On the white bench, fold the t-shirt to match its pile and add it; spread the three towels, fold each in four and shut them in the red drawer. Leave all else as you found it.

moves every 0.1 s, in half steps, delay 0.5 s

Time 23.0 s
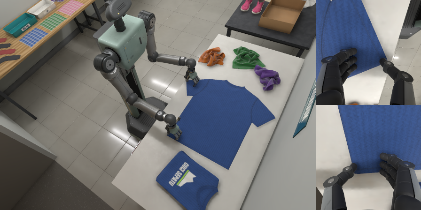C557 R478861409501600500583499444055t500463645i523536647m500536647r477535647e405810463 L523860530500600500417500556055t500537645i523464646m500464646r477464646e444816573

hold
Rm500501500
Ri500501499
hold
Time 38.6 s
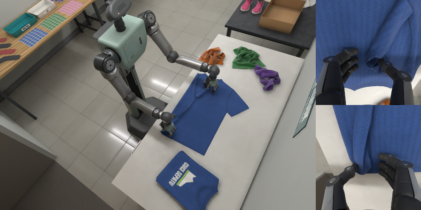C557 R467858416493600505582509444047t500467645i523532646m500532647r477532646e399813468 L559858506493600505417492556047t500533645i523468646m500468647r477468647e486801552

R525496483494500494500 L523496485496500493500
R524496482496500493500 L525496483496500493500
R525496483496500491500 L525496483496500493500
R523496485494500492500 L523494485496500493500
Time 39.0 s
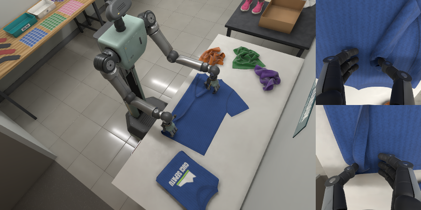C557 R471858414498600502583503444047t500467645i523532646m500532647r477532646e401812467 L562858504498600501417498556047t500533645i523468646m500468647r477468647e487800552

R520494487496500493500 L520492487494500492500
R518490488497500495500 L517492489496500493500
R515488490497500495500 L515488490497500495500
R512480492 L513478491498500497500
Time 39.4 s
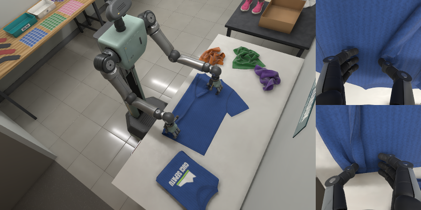C557 R476858410502600498583497444047t500467645i523532646m500532647r477532646e403811465 L568858500503600498417503556047t500533645i523468646m500468647r477468647e490798550

R512472492498500497500 L512470492498500497500
R512462492498500497500 L509462492498500497500
R510456493498500497500 L507456493498500497500
R508452494498500497500 L508452494498500497500
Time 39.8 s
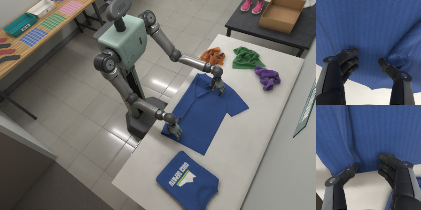C557 R482856406507600495582491444047t500467645i523532646m500532647r477532646e405810463 L573856496508600495418509556047t500533645i523468646m500468647r477468647e493796549

R507450496498500497500 L508448494498500497500
R505458497 L505458497
R502480499 L500480500
hold
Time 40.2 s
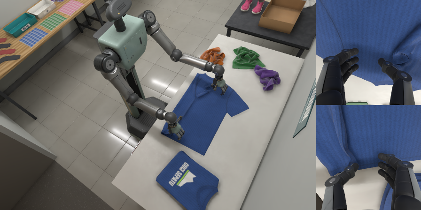C557 R484850404509599494582489444047t500467645i523532646m500532647r477532646e408809462 L576850495510599494418512556047t500533645i523468646m500468647r477468647e494794548

hold
hold
L470502513501506502500
L441506527502514503500
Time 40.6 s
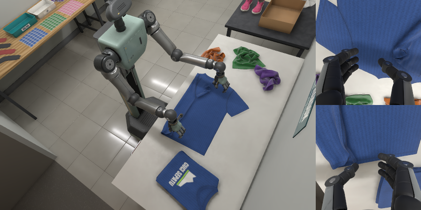C557 R486841403511599493582487444047t500467645i523532646m500532647r477532646e410808460 L577841494512599493418514556047t500533645i523468646m500468647r477468647e495793547

L429508535503518505500
L436508533505516504500
L442510531506516506500
L446512531504516507500
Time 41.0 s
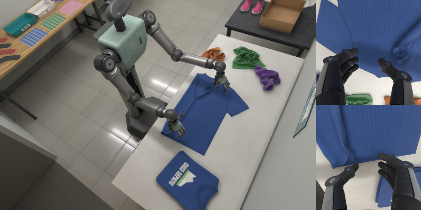C557 R486841403511599493582487444047t500467645i523532646m500532647r477532646e410808460 L575841494511599493419513557047t500533645i523468646m500468647r477468647e493795548

L448512530504516507500
L451514530506518506500
L457514529506518506500
L460514526503516505500
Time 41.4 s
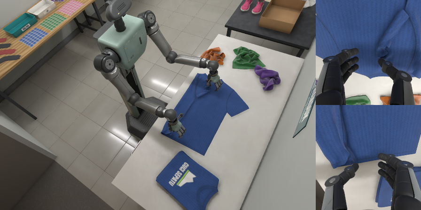C557 R486841403511599493582487444047t500467645i523532646m500532647r477532646e410808460 L561843502507600495426509567047t500533645i523468646m500468647r477468647e482803552

L463516524506516506500
L469516523506512506500
R498498501 L476520525506510506500
L478524529509508506500
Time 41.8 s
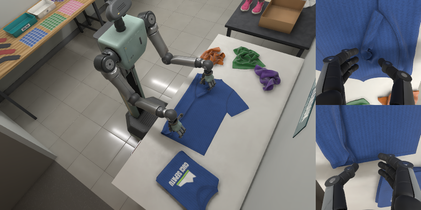C557 R486841403511599493582487444047t500467645i523532646m500532647r477532646e410808460 L551847508503600498435504576047t500533645i523468646m500468647r477468647e474807555

L484524530509508506500
L487522528508506504500
L490518521508506504500
L495512511508506504500
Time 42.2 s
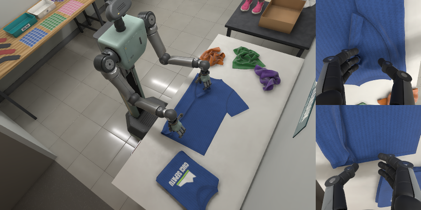C557 R486841403511599493582487444047t500467645i523532646m500532647r477532646e410808460 L544851513499600502443498582047t500533645i523468646m500468647r477468647e469810557

L502508499
L507504488
L511502481
L515500476
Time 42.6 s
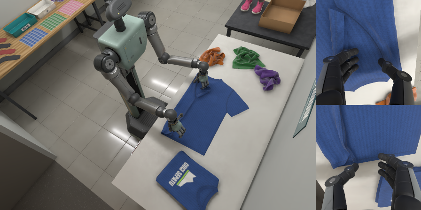C557 R486841403511599493582487444047t500467645i523532646m500532647r477532646e410808460 L541856519495599509448490585047t500533645i523468646m500468647r477468647e468811560

L514500474
L514500474
L514500474
L515498471
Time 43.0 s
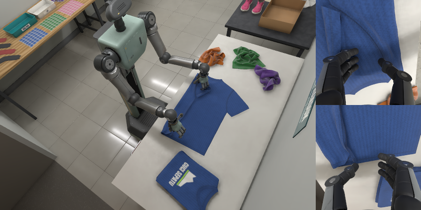C557 R486841403511599493582487444047t500467645i523532646m500532647r477532646e410808460 L544857516494599510449488585047t500533645i523468646m500468647r477468647e471810559

L515498471
L515498468
L515500468
L515500468
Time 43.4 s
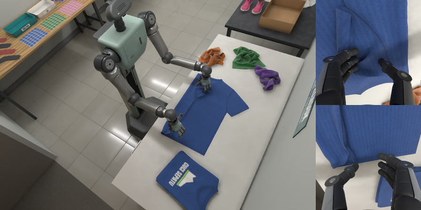C557 R486841403511599493582487444047t500467645i523532646m500532647r477532646e410808460 L547858510494599510449488585047t500533645i523468646m500468647r477468647e476807556

L515498468
L513498470
L516498470
L516498473500500500500
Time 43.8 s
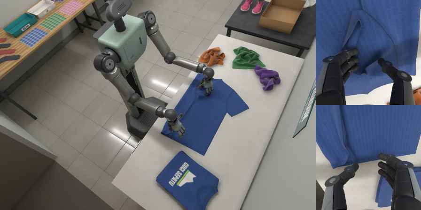C557 R486841403511599493582487444047t500467645i523532646m500532647r477532646e410808460 L550858504494599510449488585047t500533645i523468646m500468647r477468647e482803552

L515498476
L515498476
L514498478
L515496483
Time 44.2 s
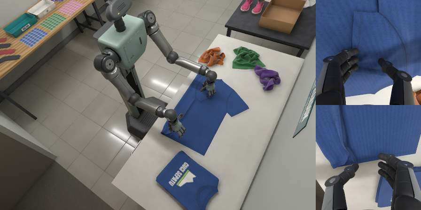C557 R486841403511599493582487444047t500467645i523532646m500532647r477532646e410808460 L554858496494599510449488585047t500533645i523468646m500468647r477468647e487799548

L514496488498496497500
L513494491494492494500
L510488493491488494500
L511478495490486492500
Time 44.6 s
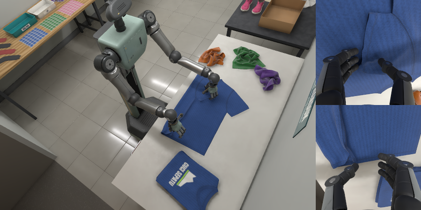C557 R486841403511599493582487444047t500467645i523532646m500532647r477532646e410808460 L557858491494599510449488585047t500533645i523468646m500468647r477468647e492793543

L509472496489486491500
L509468496489486491500
L511464498490484492500
L512462499490484492500
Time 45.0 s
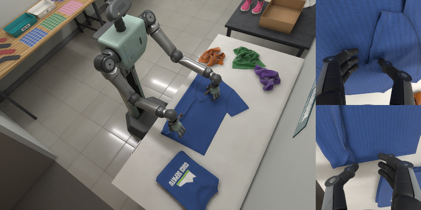C557 R486841403511599493582487444047t500467645i523532646m500532647r477532646e410808460 L561856488497600506443493582047t500533645i523468646m500468647r477468647e493792543

L510462501490486492500
L508464502490488492500
L504476502492492496500
hold
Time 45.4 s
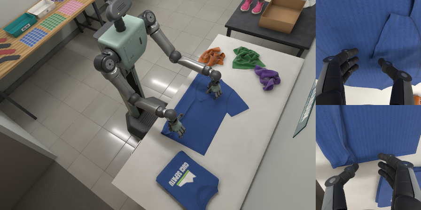C557 R486841403511599493582487444047t500467645i523532646m500532647r477532646e410808460 L564851487502600499435502576047t500533645i523468646m500468647r477468647e491795544

hold
hold
B502500500
B508500500
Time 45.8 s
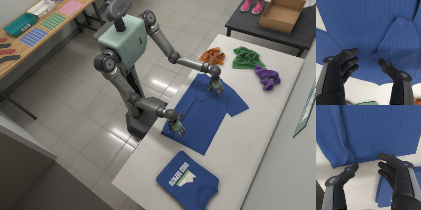C557 R486841403511599493582487444047t500467645i523532646m500532647r477532646e410808460 L566844487508599492429511570047t500533645i523468646m500468647r477468647e489797545

B518500500
B527499499
B535499499
B543500499
B547500499
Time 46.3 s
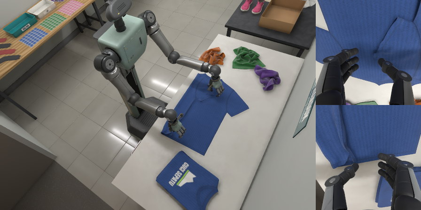C557 R487841403511599493582486444047t500467645i523532646m500532647r477532646e411808460 L566843487508599492429511569047t500533645i523468646m500468647r477468647e490797544

B550500499
B551500499
B552500498
B549499498
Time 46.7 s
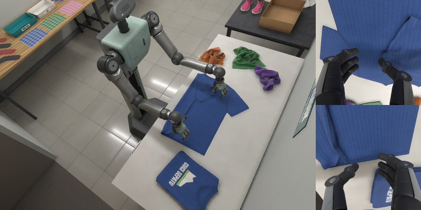C557 R499841394511599493582487444047t500467645i523532646m500532647r477532646e423808451 L579844478508599492429511570047t500533645i523468646m500468647r477468647e502796536

B546499499
B539500500
B533500499
B525500499
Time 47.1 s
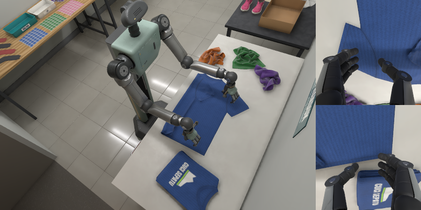C557 R516841382511599493582487444047t500467645i523532646m500532647r477532646e441808439 L597844465507599492429511570047t500533645i523468646m500468647r477468647e520797523

B515500500
B506500500
hold
hold
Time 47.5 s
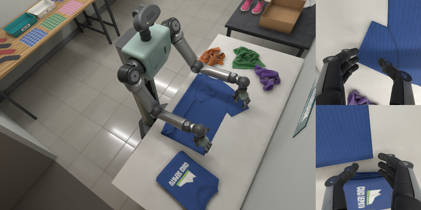C557 R531841371511599493582487444047t500467645i523532646m500532647r477532646e455808429 L611844454507599492430511570047t500533645i523468646m500468647r477468647e534797513

hold
hold
hold
hold
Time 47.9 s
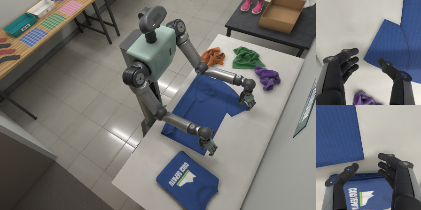C557 R534841369511599493582487444047t500467645i523532646m500532647r477532646e458808427 L615844452507599492430511570047t500533645i523468646m500468647r477468647e538797511

hold
hold
hold
R497504502t500501500i500499500m500498500r500499500 L501504504500498500500t500499500i500501500m500502500r500502500
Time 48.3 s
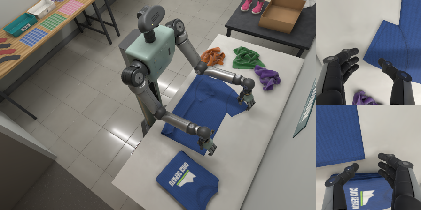C557 R534841369511599493582487444047t500467645i523532646m500532647r477532646e458808427 L615844452507599492430511570047t500533645i523468646m500468647r477468647e538796511

R494510506501500502500m500499500 L502508506501496502500m500501500r500501500
R493516507502500503500t500507499i500497500m500496500r500497500 L501512509502496503500t500493499i500503500m500504500r500504500
R491518508502500503500t500502500i500498500m500498500 L502514511501494502500t500498500m500502500r500502500
R490520510502500503500t500505500i500497500m500497500 L503516512501494502500t500495500m500503500r500503500
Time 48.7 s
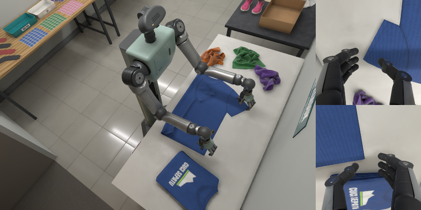C557 R534841369511599492581487444047t500467645i523532646m500532647r477532646e458808427 L614844452507599492430511570047t500533645i523468646m500468647r477468647e538797511

R490522510502500503500t500499501i500499500m500501500 L503518512504494502500t500501500m500499500r500500501
R490524510503500505500m500501500 L505518511504492502500m500499500r500499500
R490524510503500505500m500501500 L503522512502492503500m500499500r500499500
R490524510502498503500t500499500 L503522512502492503500
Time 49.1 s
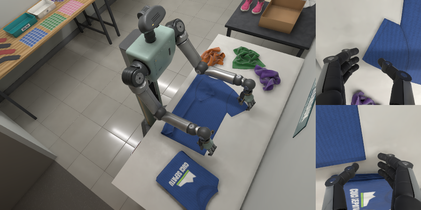C557 R533844370509599494582489443043t500469644i523530646m500530647r477530646e457809427 L615846453506600493428509568043t500531644i523470646m500470647r477470647e539796511

R488524511502498503500 L505520514502492503500
R488524511503500505500 L505518514502492503500
R490522510503500505500 L503518512504494502500
R491520508502500503500 L505518511504494502500
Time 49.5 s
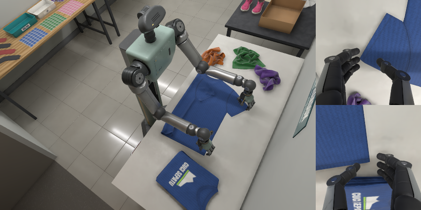C557 R531849372506600496582493443042t500470645i523529646m500529647r477529646e456809428 L616850456505600496424506564042t500530644i523471646m500471647r477471647e540795512

R491520508502500503500 L502516511501494502500
R493516507502500503500 L501512509501494502500
R494510506 L500510507501496502500
R496506505
